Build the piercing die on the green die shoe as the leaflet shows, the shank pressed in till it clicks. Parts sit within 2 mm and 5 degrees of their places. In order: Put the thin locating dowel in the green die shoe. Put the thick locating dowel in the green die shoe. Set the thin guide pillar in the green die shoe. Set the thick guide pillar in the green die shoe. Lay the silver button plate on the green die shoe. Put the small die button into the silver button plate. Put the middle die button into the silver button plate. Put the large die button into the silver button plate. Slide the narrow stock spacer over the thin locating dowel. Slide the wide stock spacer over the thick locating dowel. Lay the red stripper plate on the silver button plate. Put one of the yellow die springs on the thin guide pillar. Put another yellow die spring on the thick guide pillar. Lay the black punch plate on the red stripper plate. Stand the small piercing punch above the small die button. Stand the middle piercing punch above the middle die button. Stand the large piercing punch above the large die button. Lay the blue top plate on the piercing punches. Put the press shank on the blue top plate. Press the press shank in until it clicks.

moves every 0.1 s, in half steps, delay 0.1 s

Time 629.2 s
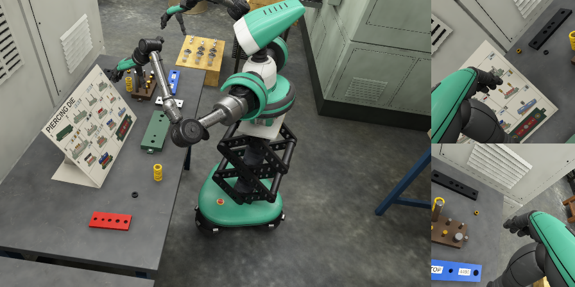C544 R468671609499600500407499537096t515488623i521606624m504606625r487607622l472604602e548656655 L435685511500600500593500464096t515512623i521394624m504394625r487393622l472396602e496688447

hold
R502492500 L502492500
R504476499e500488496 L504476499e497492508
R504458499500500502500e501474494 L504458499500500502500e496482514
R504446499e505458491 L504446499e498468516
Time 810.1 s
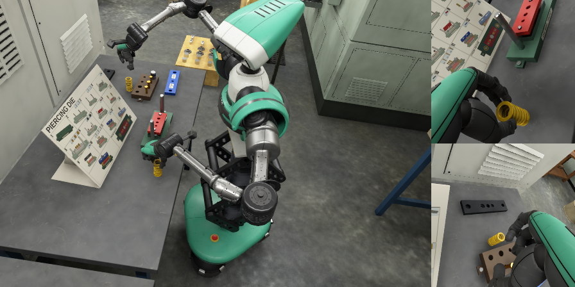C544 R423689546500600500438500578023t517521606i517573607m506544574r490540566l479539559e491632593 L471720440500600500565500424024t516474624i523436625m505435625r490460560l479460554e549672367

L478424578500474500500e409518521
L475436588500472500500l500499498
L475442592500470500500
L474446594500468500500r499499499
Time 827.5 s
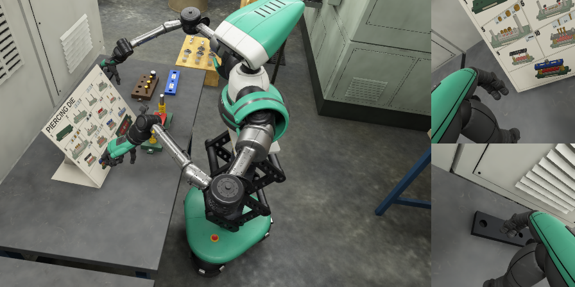C544 R393726574502600500408502540078t515500625i524593625m507593626r490540566l478539559e490655601 L441711428501600500599499515055t515488624i524419626m506418626r490460566l479461559e527674373

R440518575500466504500
R446520566500470504500
R462522546500480502500
R479522524500490502500
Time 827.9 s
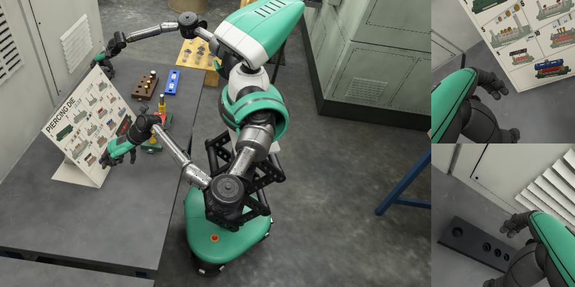C544 R381730591501600500401501516078t515500625i524593625m507593626r490540566l478539559e486661599 L441711428501600500599499515055t515488624i524419626m506418626r490460566l479461559e527674373

R493514507
R498506502
hold
hold
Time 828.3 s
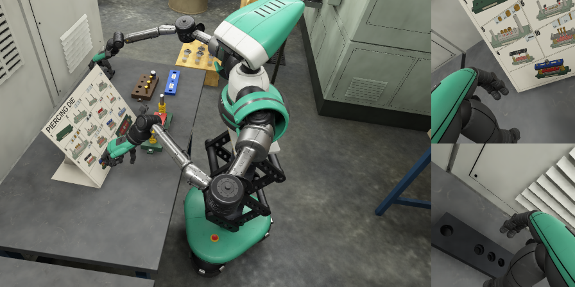C544 R379733594500600500401500512078t515500625i524593625m507593626r490540566l478539559e484664597 L441711428501600500599499515055t515488624i524419626m506418626r490460566l479461559e527674373

hold
hold
R500510500t500504500i500495500m500496500
R500522502
R498532502t500504500i500495500m500496500
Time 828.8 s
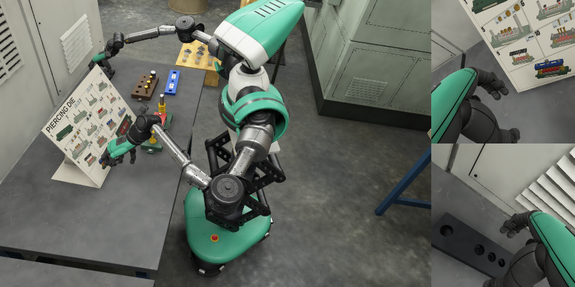C544 R379734594500600500401500512077t515501625i524592625m507593626r490540566l478539559e484664596 L441711428501600500599499515055t515488624i524419626m506418626r490460566l479461559e527674373

R498536500t500504500i500495500m500495500
R500530498t500504500i500495500m500495500
R502522500t500504500i500495500m500495500
Rt500504500i500495500m500495500
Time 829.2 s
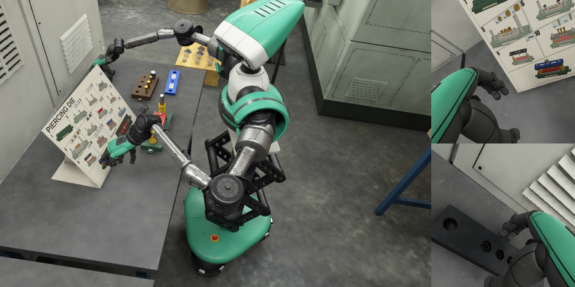C544 R378741594500600500401500512065t515506625i524585625m507586626r490540566l478539559e483667595 L441711428501600500599499515055t515488624i524419626m506418626r490460566l479461559e527674373

R500504500t500504500i500499500m500495500
R500500500t500504500i499500500m500499500
Rt500504500i500501500
Rt500504500m500501499
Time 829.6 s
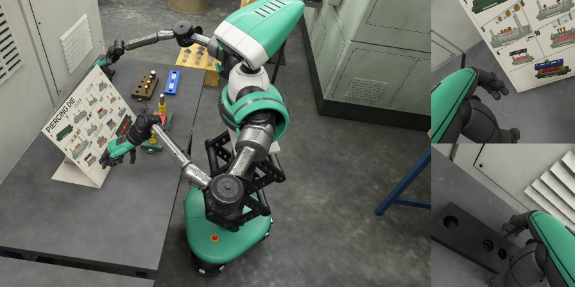C544 R378743594500600500401500512057t515511625i524584625m507583626r490540566l478539559e483668594 L441711428501600500599499515055t515488624i524419626m506418626r490460566l479461559e527674373

Rt500504500
Rt500504500
Rt500504500
Rt500499500
Rt501522496i499488499m499488498r500501499l500500499
Rt504543485i498477496m499477494r500500497l500500497
Rt507556472i497468493m499470490l501500497
Rt507555473r500500497
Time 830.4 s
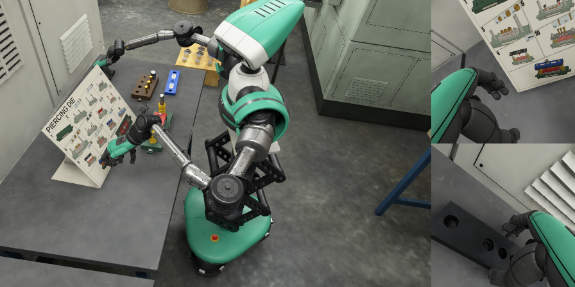C544 R378743594500600500401500512050t515517624i524582625m506582625r490540564l478540558e483668595 L441711428501600500599499515055t515488624i524419626m506418626r490460566l479461559e527674373

Rt507556471i497467492m499469489r500500497l501501498
Rl501501498
Ri498467492r500500497l500500498
Rr500500497l500500498
hold
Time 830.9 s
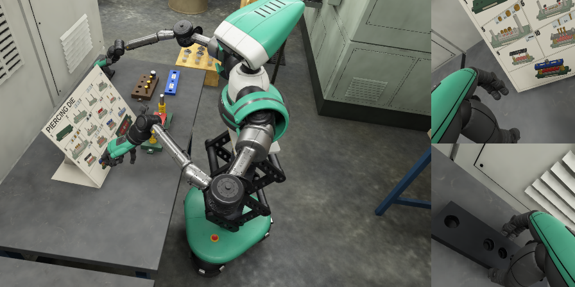C544 R379743594500600500401500511049t515518624i523582625m506582625r490540561l479540555e483668595 L441711428501600500599499515055t515488624i524419626m506418626r490460566l479461559e527674373

Rr500501498l500501498
hold
R500498500
R500492500r499501499l500501499
R500484500
R500470500
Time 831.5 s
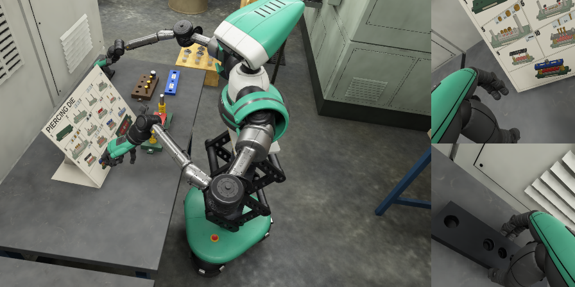C544 R379743594500600500401500512049t515518624i524582625m506582625r490541558l479541552e483668595 L441711428501600500599499515055t515488624i524419626m506418626r490460566l479461559e527674373

R502452498500502502500r500501499l500500499
R512428487500512502500e516458518
R523408477500524502500e521444523
R532418468502532502500e522448521
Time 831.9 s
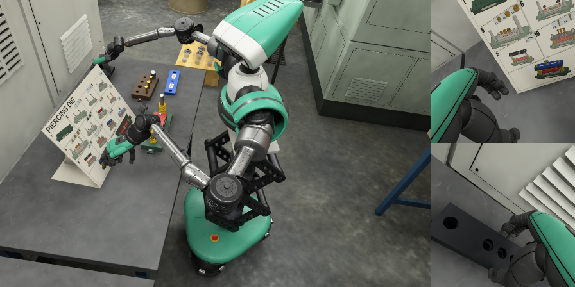C544 R379737594501600500401501515049t515518624i524582625m506582625r490542556l478542551e485664597 L440712428501600500599499515055t515488624i524419626m506418626r490460566l479461559e527674373

R534438466502536500500
R537458464500536498500
R535458464500536500500
R537462462500536500500
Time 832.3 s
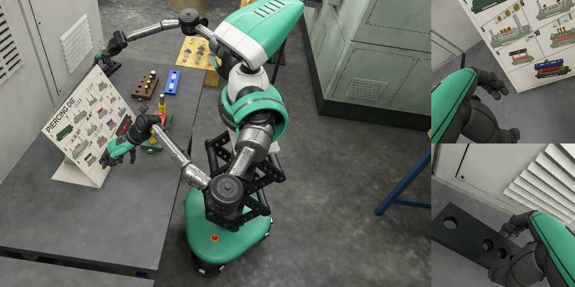C544 R386725587500600500408500539049t515518624i524582625m506582625r490542556l478542551e488656600 L441712428501600500599499515055t515488624i524419626m506418626r490460566l479461559e527674373

R537464462500538500500
R537466462502536500500
R535466462502536500500
R537468464502536498500
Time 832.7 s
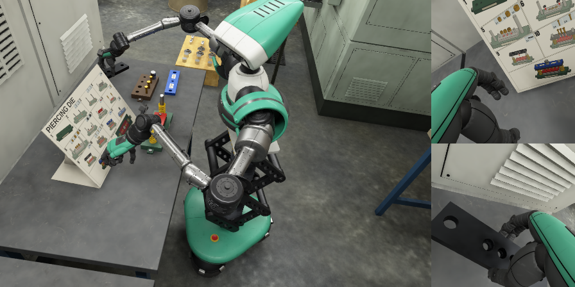C544 R393719579500600500422500563049t515518624i524582625m506582625r490542556l478542551e488652599 L441711428501600500599499515055t515488624i524419626m506418626r490460566l479461559e527674373

R537466464500536498500
R537466464500536500500
R537468464502538500500
R537470462502538498500
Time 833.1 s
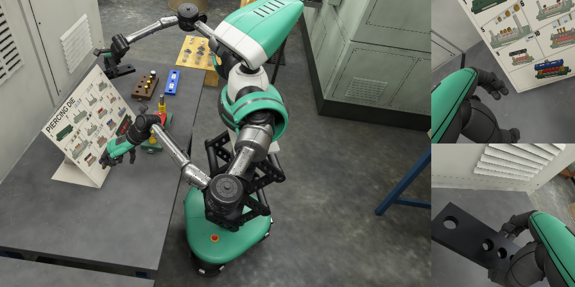C544 R400715571500600500442500581049t515518624i524582625m506582625r490542556l478542551e486649596 L441712428501600500599499515055t515488624i524419626m506418626r490460566l479461559e527674373

R537470462500536498500
R537470464500536500500e483484472
R537470464500536500500e485484472
R537472464500536500500e484486470
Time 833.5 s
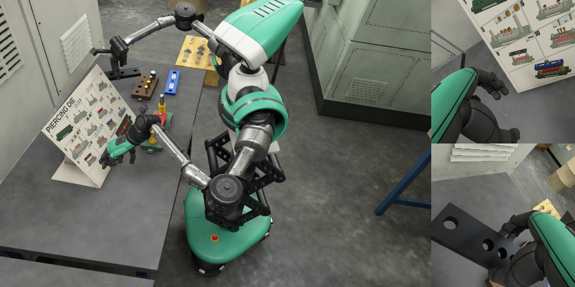C544 R407711564500600500466500594049t515518624i524582625m506582625r490542556l478542551e483646591 L441712428501600500599499515055t515488624i524419626m506418626r490460566l479461559e527674373

R537476464500536498500e485492472
R537474464500536498500e484492470
R534478466502534498500e485496472
R523480479502522500500e492494483
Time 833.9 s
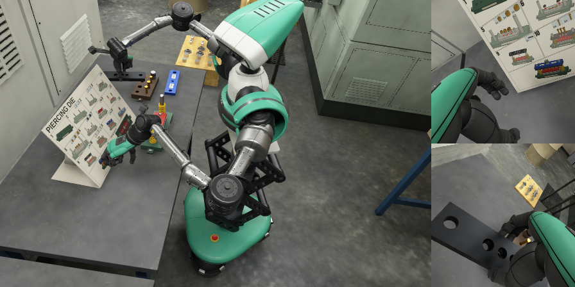C544 R414707556500600500493500600049t515518624i524582625m506582625r490542556l478542551e479645585 L441712428501600500599499515055t515488624i524419626m506418626r490460566l479461559e527674373

Re499494494
hold
hold
R516484484500514500500
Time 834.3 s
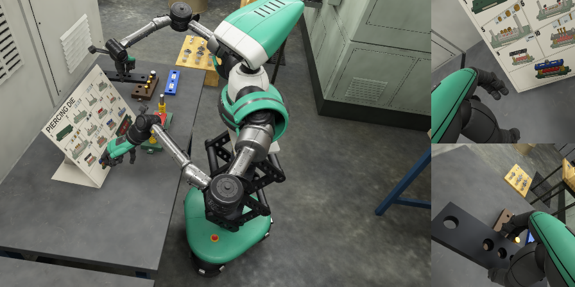C544 R417706553500600501503499600049t515518624i524582625m506582625r490542556l478542551e478644583 L441712428501600500599499515055t515488624i524419626m506418626r490460566l479461559e527674373

R530480469500530500500e493488477
R537478462500536500500e492480469
R539478462500538500500e494474467
R539478464500538500500e496474469
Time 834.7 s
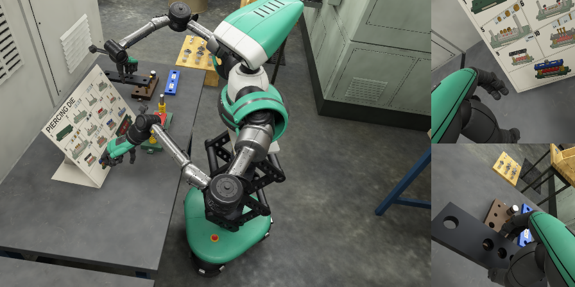C544 R421705548500600500520500598049t515518624i524582625m506582625r490542556l478542551e477642579 L441712428501600500599499515055t515488624i524419626m506418626r490460566l479461559e527674373

R536482466500536500500e495482473
R536484466500536500500e495484473
R536484466500536498500e497482473
R536482466500536498500e498486480
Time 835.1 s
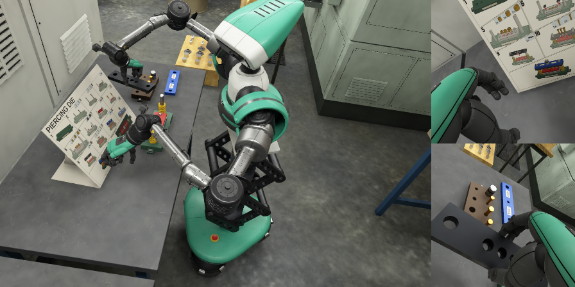C544 R429703540500600500546500589049t515518624i524582625m506582625r490542556l478542551e476638573 L441712428501600500599499515055t515488624i524419626m506418626r490460566l479461559e527674373

R537484464500536500500e496496485
R537486464500536500500e497496488
R536488466500536500500e499496492
R536488466500538500500e497498492
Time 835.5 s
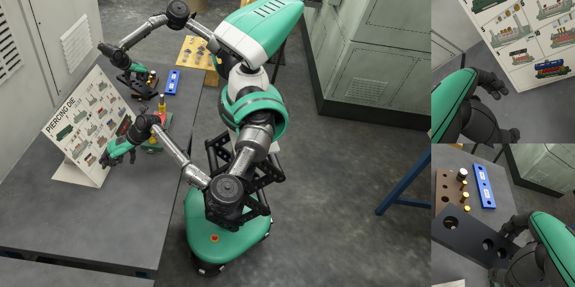C544 R436702533500600500568500573049t515518624i524582625m506582625r490542556l478542551e476637570 L441712428501600500599499515055t515488624i524419626m506418626r490460566l479461559e527674373

R536488466500538500500e500498498
R536488466500536500500e498500498
R536488466500536500500e500498500
R536490466500536500500e502494500
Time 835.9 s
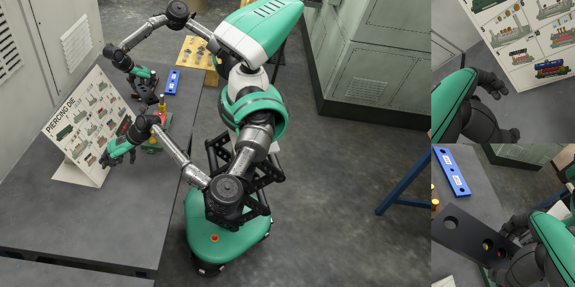C544 R443702525500600501586500551049t515518624i524582625m506582625r490542556l478542551e475637569 L441712428501600500599499515055t515488624i524419626m506418626r490460566l479461559e527674373

R537488464498536500500e504492502
R537488464498536500500e503494504
R536490466500536500500e501502508
R536490466500536500500
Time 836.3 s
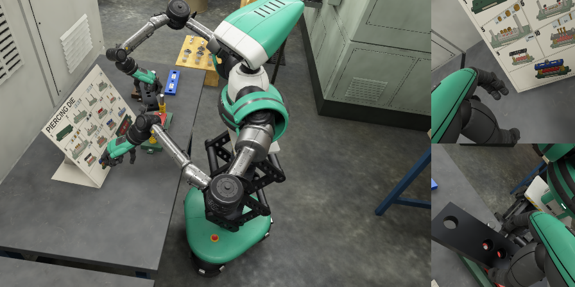C544 R450701517500600501596500526049t515518624i524582625m506582625r490542556l478542551e476636570 L441712428501600500599499515055t515488624i524419626m506418626r490460566l479461559e527674373

R536490466498536500500
R534490468498536500500
R530494471500532500500
R523500479500522500500
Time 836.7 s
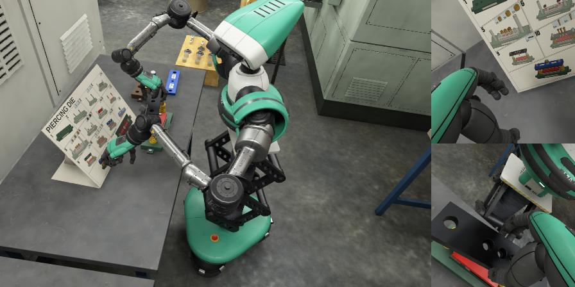C544 R457701510500600500600500500049t515518624i524582625m506582625r490542556l478542551e477636572 L441712428501600500599499515055t515488624i524419626m506418626r490460566l479461559e527674373

R514504488498512500500
R507500495498506500500
hold
hold
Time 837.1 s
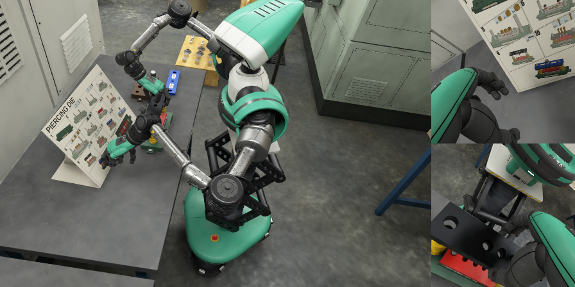C544 R460703507500600500599500488049t515518624i524582625m506582625r490542556l478542551e477636573 L441712428501600500599499515055t515488624i524419626m506418626r490460566l479461559e527674373

hold
hold
hold
hold
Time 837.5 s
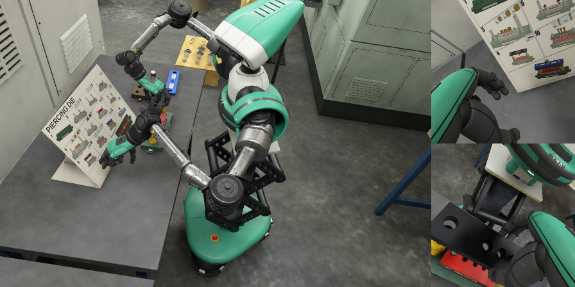C544 R460703507500600500599500488049t515518624i524582625m506582625r490542556l478542551e477636574 L441712428501600500599499515055t515488624i524419626m506418626r490460566l479461559e527674373

hold
R502492498502500502500
R502494498
R502502498502500502500
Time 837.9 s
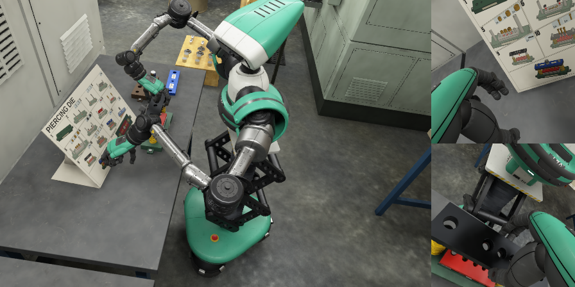C544 R460703507499600501599501488049t515518624i524582625m506582625r490542556l478542551e477636573 L441712428501600500599499515055t515488624i524419626m506418626r490460566l479461559e527674373

R502508500
R502506500
R502502500
R502502500
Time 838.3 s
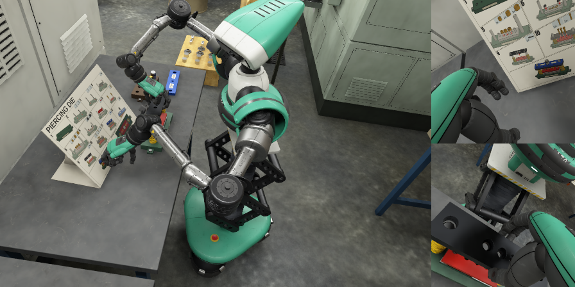C544 R460706507499600501599502488049t515518624i524582625m506582625r490542556l478542551e477637573 L441712428501600500599499515055t515488624i524419626m506418626r490460566l479461559e527674373

R504502500
hold
R502492500
hold
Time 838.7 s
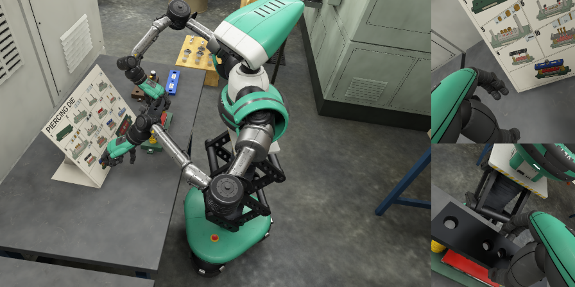C544 R460708507499600501599502488049t515518624i524582625m506582625r490542556l478542551e476638573 L441712428501600500599499515055t515488624i524419626m506418626r490460566l479461559e527674373

hold
hold
R502492498
R502494498502502500500
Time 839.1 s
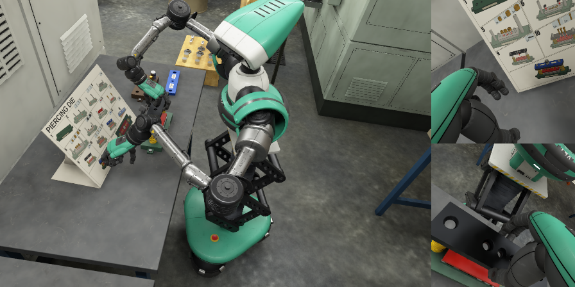C544 R460708507499600501599502488049t515518624i524582625m506582625r490542556l478542551e476638573 L441712428501600500599499515055t515488624i524419626m506418626r490460566l479461559e527674373

R502496498
R502498500
R502502500
R502504500
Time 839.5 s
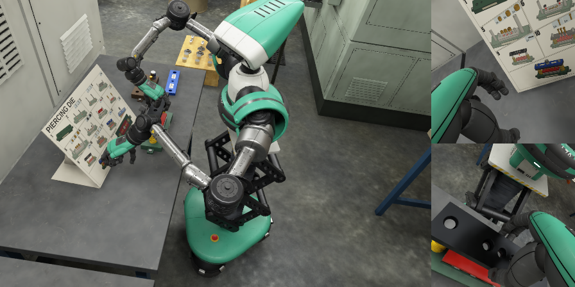C544 R460710507498600502599502487049t515518624i524582625m506582625r490542556l478542551e476638572 L441712428501600500599499515055t515488624i524419626m506418626r490460566l479461559e527674373

R502508498
R502512498
R502514500
R502512500
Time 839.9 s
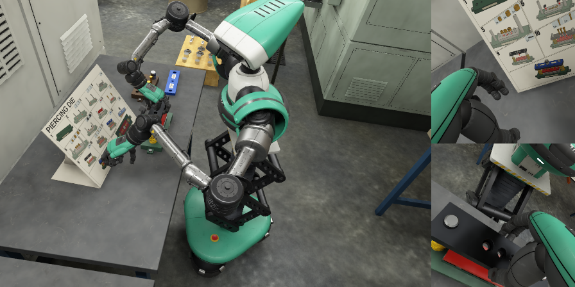C544 R460713506499600502599502487049t515518624i524582625m506582625r490542556l478542551e475640572 L441712428501600500599499515055t515488624i524419626m506418626r490460566l479461559e527674373

R502508500e497502494
R502504498e499498494
R502498498e499500496
R502494498e498502498
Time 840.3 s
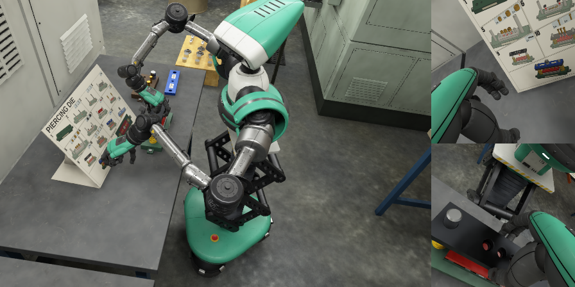C544 R460717507499600502599502487049t515518624i524582625m506582625r490542556l478542551e474641571 L441712428501600500599499515055t515488624i524419626m506418626r490460566l479461559e527674373

Re500496498
hold
R502490500
hold
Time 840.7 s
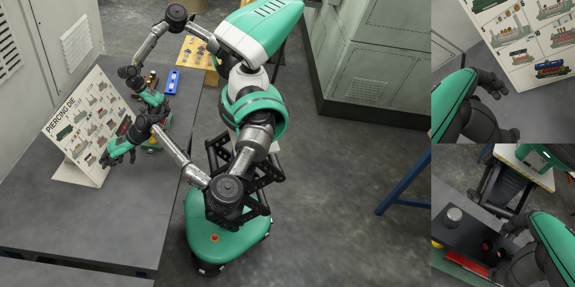C544 R460718506499600502599502487049t515518624i524582625m506582625r490542556l478542551e474641571 L441711428501600500599499515055t515488624i524419626m506418626r490460566l479461559e527674373

hold
R502492500t508556470i496467491m499469490r500501499
R502492502498500500500
R504496502
R502498500
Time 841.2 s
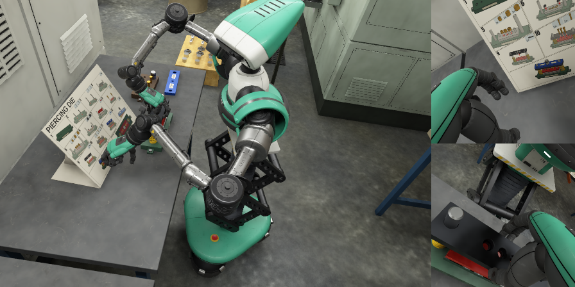C544 R460718507499600501599502487049t515518624i522582625m505582625r490543556l478542551e474641572 L441712428501600500599499515055t515488624i524419626m506418626r490460566l479461559e527674373

R502500500
R502500500
R502498500
hold
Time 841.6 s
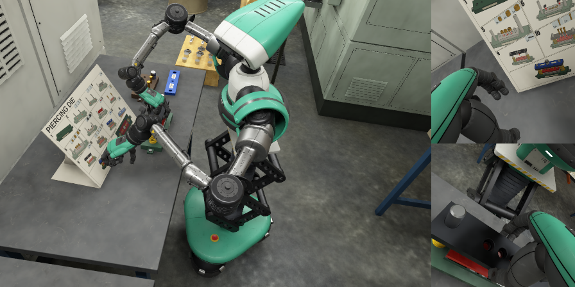C544 R460719507499600501599502487049t515518624i522582625m505582625r490543556l478542551e474642572 L441711428501600500599499515055t515488624i524419626m506418626r490460566l479461559e527674373

hold
R502504500t505546482i499475495m500476493 L504490484
Rt501517497i500491499m500491499 L507484463
R502500500t500499500i500501500m500500501 L512488433
Rt500499500m500501500 L515498409
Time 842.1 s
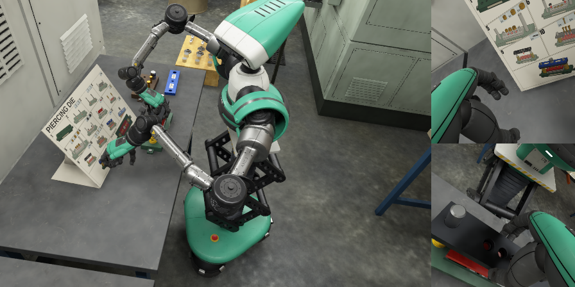C544 R460719507499600501599501487050t515517625i522582625m505582625r490543556l478542551e474642572 L441710424501600500599499515055t515488624i524419626m506418626r490460566l479461559e530673372

R500500500t500499500i499502500m500502500 L517504397
R500498500t500499499i500502500m500502499 L515504397
R500496500t501496499i500506500m500506500r500499501l500499501 L516504403
R500494500t501487499i501511500m500510500r500499502 L515502413500500502500
